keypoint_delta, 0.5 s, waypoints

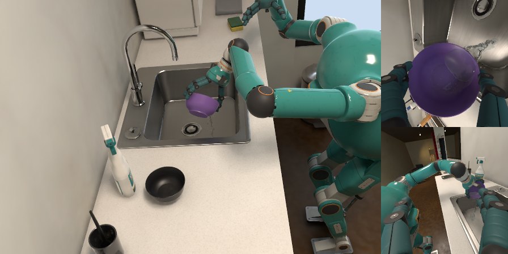R 193 722 1358, -22 15 -96, -96 11 24, 126, tips 0 -75 146, 12 74 147, -12 74 147. L -67 899 1113, -62 75 -23, 75 66 11, 121, tips 0 73 146, 12 -67 146, -12 -65 147. Camera 1008, -8 67 73, 99 12 0

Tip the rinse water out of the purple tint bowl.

R500501500501500500501500500 L522525538445454427495451504t500482505i500517503m500512502
